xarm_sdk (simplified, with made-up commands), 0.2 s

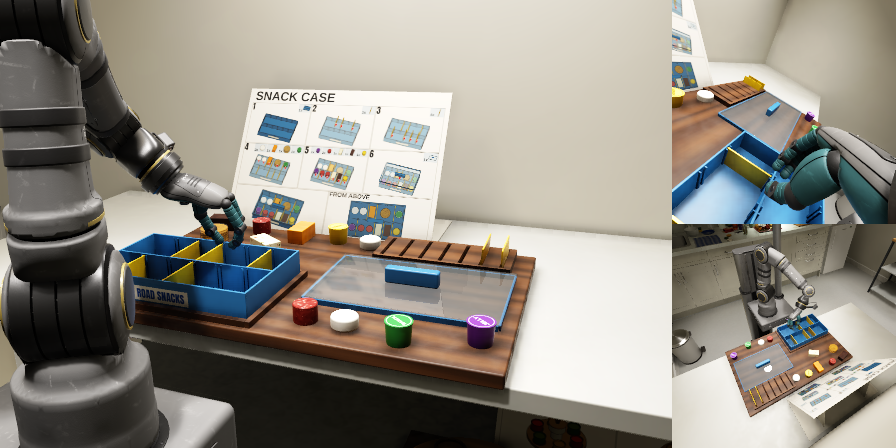R 386 28 105, 32 -8 -94, -2 -100 8, 13, tips 13 26 104, 18 52 105, 4 52 105. Base. Camera -365 -441 406, 88 35 -31, 36 -93 -2
arm.set_servo_cartesian([386.1, 28.4, 105.4, 175.2, -18.7, 0.3])
arm.set_gripper_position(141)
arm.move_thumb(12.6, 26.3, 104.1)
arm.move_index(18.0, 52.1, 105.5)
arm.move_middle(3.8, 52.4, 105.0)
base.move(0.0, 0.0, 0.0)

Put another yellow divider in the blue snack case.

arm.set_servo_cartesian([424.5, -28.9, 106.3, 175.9, -19.2, 0.6])
arm.set_gripper_position(143)
arm.move_thumb(12.6, 27.0, 104.1)
arm.move_index(18.0, 52.2, 105.4)
arm.move_middle(3.8, 52.5, 105.0)
